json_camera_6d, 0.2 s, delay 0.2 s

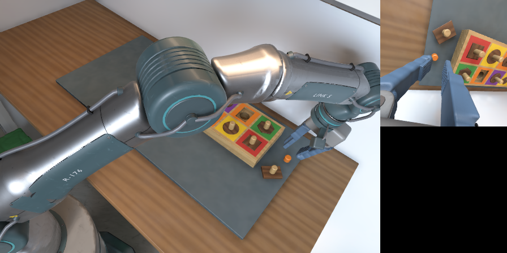R 266 46 741, -26 48 84, -70 -69 17, 26. Base. Camera 659, 9 -62 -78
{"arm": {"position": [0.266, 0.046, 0.741], "rotation": [-0.661, 0.546, -0.514, -0.704, -0.689, 0.173], "gripper": 0.026}, "base": [0.000, 0.000, 0.000]}

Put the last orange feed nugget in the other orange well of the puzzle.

{"arm": {"position": [0.266, 0.057, 0.750], "rotation": [-0.654, 0.550, -0.520, -0.701, -0.699, 0.143], "gripper": 0.026}, "base": [0.000, 0.000, 0.000]}
